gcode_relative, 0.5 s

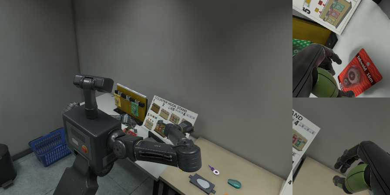R 470 -325 1058, 49 -6 -87, 86 -11 50, 11, tips 15 34 124, 24 60 126, 6 60 125, -10 40 66, -21 39 60. L 490 177 802, 0 42 -91, -100 3 1, 42, tips 15 -7 124, 15 -86 126, 6 -44 74, -10 -40 66, -22 -39 60. Base. Camera -482 -736 1829, 69 54 -47, 64 -77 5

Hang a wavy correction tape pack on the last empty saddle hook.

T1 G91 G1 X0.0 Y0.0 Z0.0 A0.0 B0.0 C0.0 S11.8
T2 G91 G1 X-0.3 Y-1.3 Z-23.0 A0.1 B-0.1 C-0.3 S42.2
